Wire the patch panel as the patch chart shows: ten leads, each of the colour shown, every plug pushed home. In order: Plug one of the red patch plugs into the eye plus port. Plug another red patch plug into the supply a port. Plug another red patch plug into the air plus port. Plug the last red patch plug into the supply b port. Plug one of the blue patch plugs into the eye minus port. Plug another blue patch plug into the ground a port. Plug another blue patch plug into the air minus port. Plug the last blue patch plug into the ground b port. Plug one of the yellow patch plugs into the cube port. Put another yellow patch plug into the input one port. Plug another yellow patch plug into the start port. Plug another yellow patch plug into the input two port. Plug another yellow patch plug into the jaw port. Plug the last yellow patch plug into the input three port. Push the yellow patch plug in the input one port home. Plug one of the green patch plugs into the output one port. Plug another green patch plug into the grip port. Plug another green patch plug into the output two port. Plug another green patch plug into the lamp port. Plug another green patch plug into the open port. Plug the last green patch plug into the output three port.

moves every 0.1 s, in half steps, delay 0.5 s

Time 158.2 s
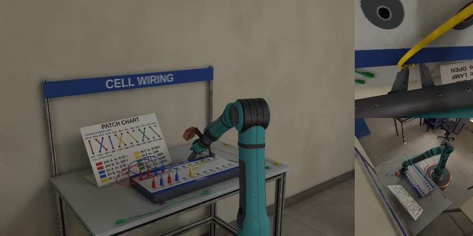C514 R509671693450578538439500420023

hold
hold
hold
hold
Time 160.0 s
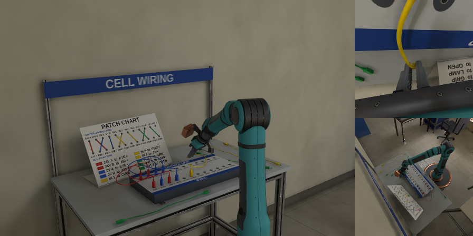C514 R508659690458585531438498422011

R482394437464568482500
R479404438465570488500
R477412434466570491500
R469422429465570495500
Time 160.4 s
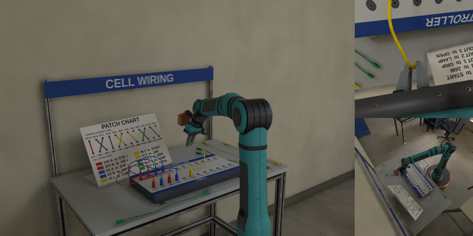C514 R505639681478596520419493442011

R464434421465570500500
R453452412463570503500
R447468406462570505500
R440482402460568508500
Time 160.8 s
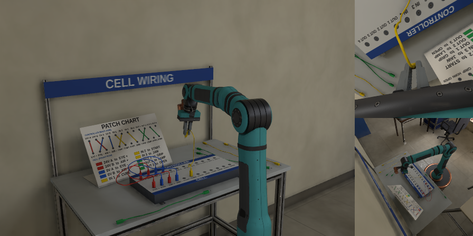C514 R503625672490599509403492475011

R437490400459566513500
R435502396460566515500
R435516399461566518500
R449552419465566518500
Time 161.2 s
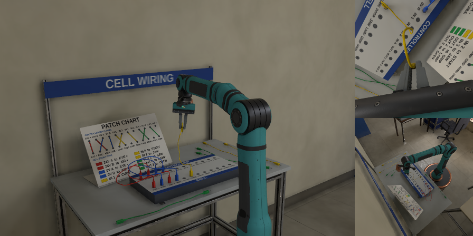C514 R495615656489599490403491523011

R468588445468566518500
R489620477474566515500
R501634498480566514500
R508628510487562513500
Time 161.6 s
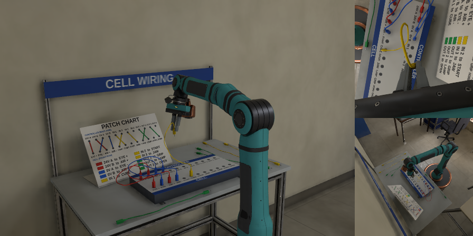C514 R484616640475594476420494560011

R510612511491556511500
R508588510495544509500
R505566508499534506500
R504540505500520504500
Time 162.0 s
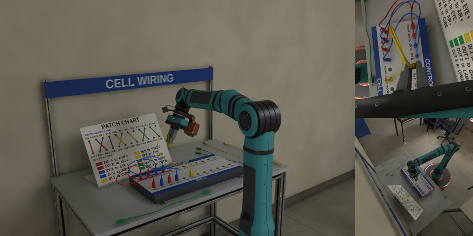C514 R482633635459588474445499583011

hold
hold
hold
hold
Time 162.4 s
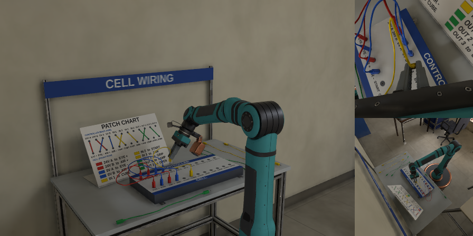C514 R483650637448584483470500595011

hold
R498508496
R494516494
R494520494
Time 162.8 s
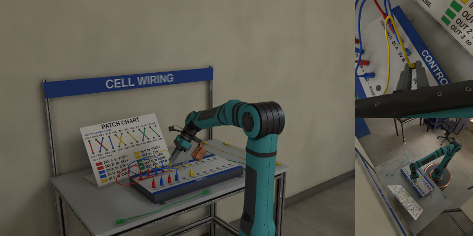C514 R483652638447583486474500597011

R498516496
R499514497
R501512498
hold
R500512500
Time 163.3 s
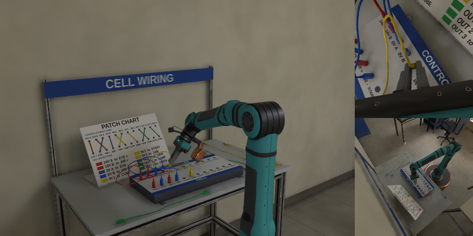C514 R482655637447583486474500597011

R500512500500500496500
hold
hold
hold
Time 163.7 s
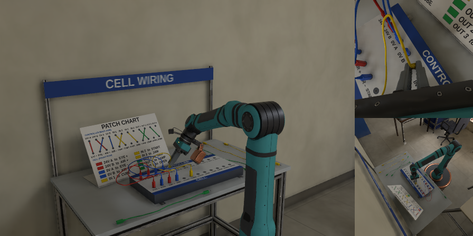C514 R482655637445583486474499597011

R498502499
R498494499
R497492498
hold
R498498496
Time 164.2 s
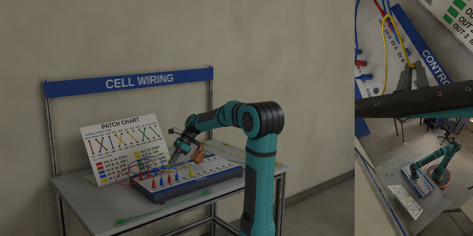C514 R482655637446583485474500597011

R499506497
R501512498
R501512498
hold
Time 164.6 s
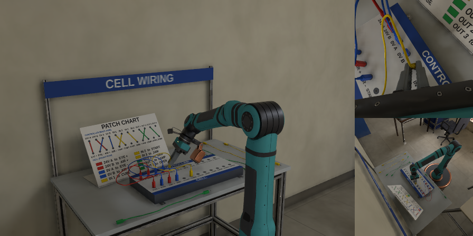C514 R482655637447584486474500597011

hold
R501502498
R501494498
R503492499
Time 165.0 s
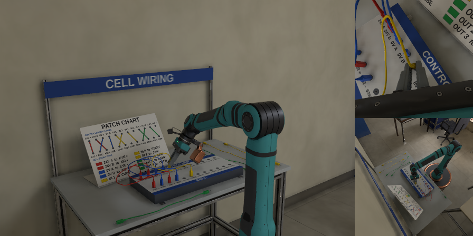C514 R482655637446583486474500597011

R507494500
R507498500
R506506499
R503510499
R501512498
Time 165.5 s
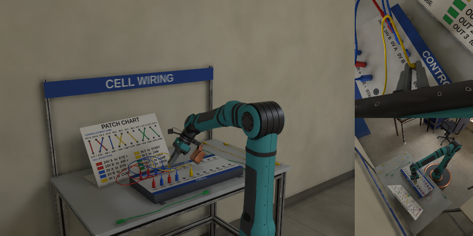C514 R482655637447583486474500597011

R501512498
hold
hold
hold
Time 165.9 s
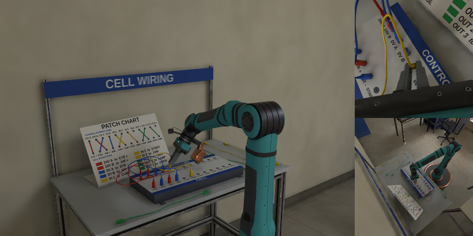C514 R483655637447583486474500597011

hold
R499506497
R499512497
R499518497
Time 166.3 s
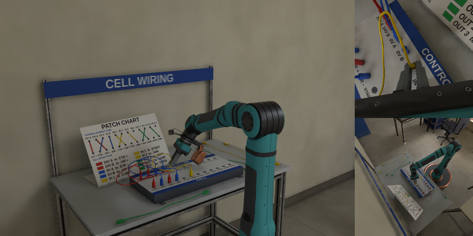C514 R483657638447584486474500597011

R499522497
hold
hold
hold
R498506496
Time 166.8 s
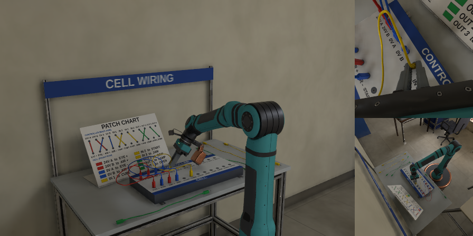C514 R483658638446583486474499597011

R499494497
R499492497
hold
hold
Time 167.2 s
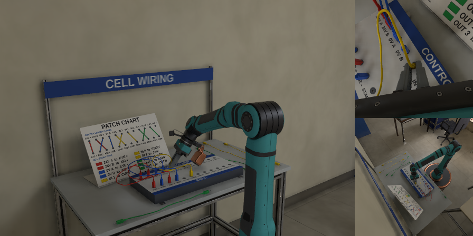C514 R483658638446583486474499597011

R499494497501500503515
R499496497499500502512
R499498497
R501502498499500502500
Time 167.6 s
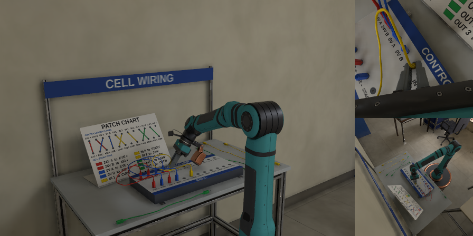C514 R483658638448584486474500597011

hold
hold
hold
hold
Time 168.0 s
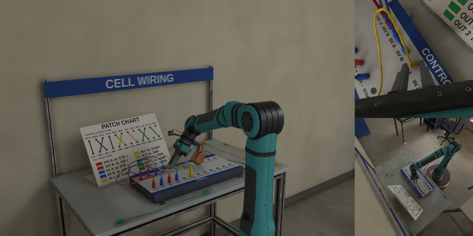C514 R483658637448584486474500597023

hold
R509476501
R521452504
R532422513502494497500
R538404526503484495500
R545402553506474490500
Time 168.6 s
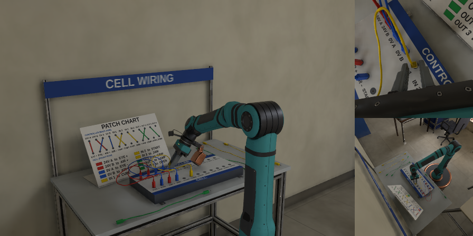C514 R483658637447584486474500597023

R550410583511464486500
R553428608515454479500
R557444624520446475500
R559458633524440472500
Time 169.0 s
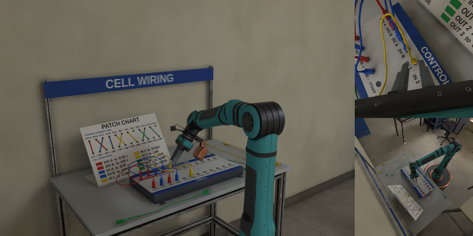C514 R488646640449585484469499595023

R561470638527438472500
R562480639528436473500
R563488642532434475500
R563494642532432478500
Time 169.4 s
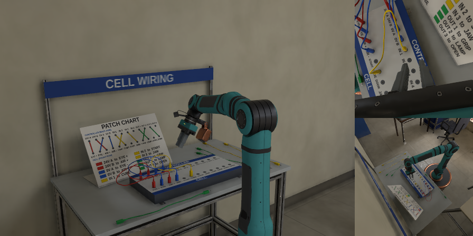C514 R496635656462590481449496586023

R560496643536432480500
R557496643537434483500
R556496645539434486500
R555496647540434489500
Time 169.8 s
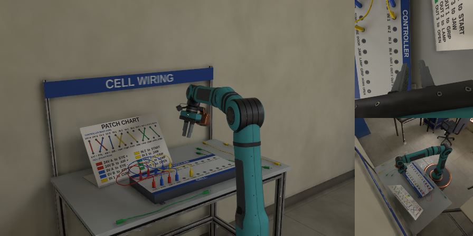C514 R506631679482597486421494561023

R553496647542434493500
R552496649543436496500
R549502650543438498500
R548516647541442502500
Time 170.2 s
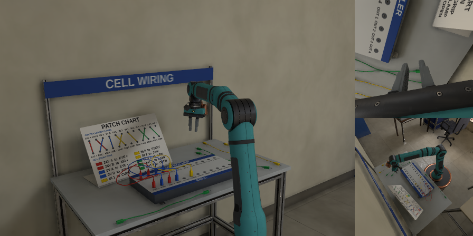C514 R517630707495600504402494520023

R545536640540446504500
R541560628536452506500
R537578619532456508500
R533592610529462511500
